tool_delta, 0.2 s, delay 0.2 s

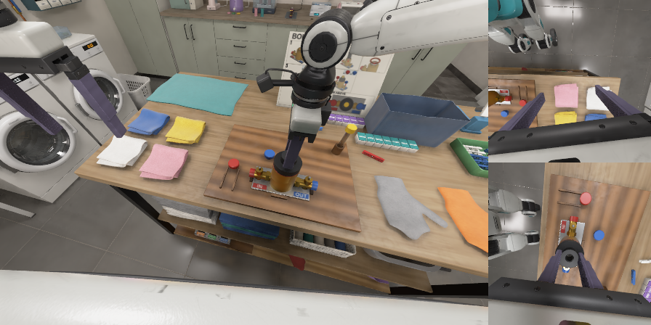R 119 341 285, 0 100 0, 24 0 97, 41. L -320 226 264, 0 100 0, -100 0 6, 128. Camera 488, 0 79 61, 100 0 0

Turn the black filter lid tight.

R500501500500500499510 L500500500500500500500
